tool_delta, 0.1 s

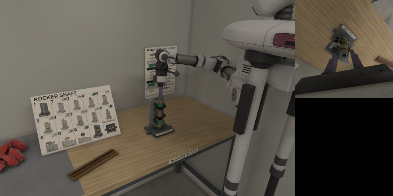R 79 421 1081, -1 100 0, -6 0 -100, 39. Base. Camera 654, 0 38 93, 100 -1 0

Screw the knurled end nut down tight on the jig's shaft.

R500500500500500498479 B500500500
